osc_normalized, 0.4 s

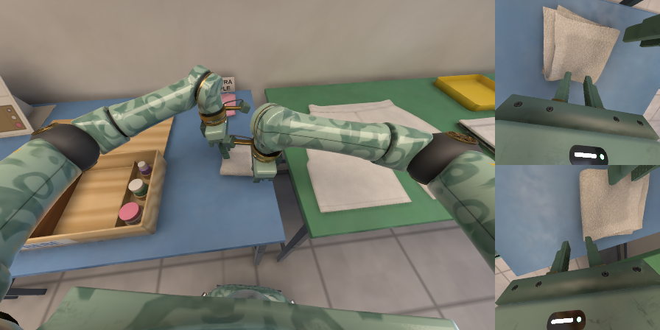R 454 0 57, 13 13 -98, 98 13 14, 29. L 529 98 61, -8 -16 -98, -99 -9 10, 25. Base. Head 4 54. Camera 171 5 487, 59 4 -81, 7 -100 0

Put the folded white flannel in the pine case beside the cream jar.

[0.090, 0.027, -0.030, 0.028, -0.039, -0.089, 0.41, -0.148, -0.016, -0.010, 0.030, -0.222, -0.117, 0.48, 0.000, 0.000, 0.000, 0.000, 0.000]
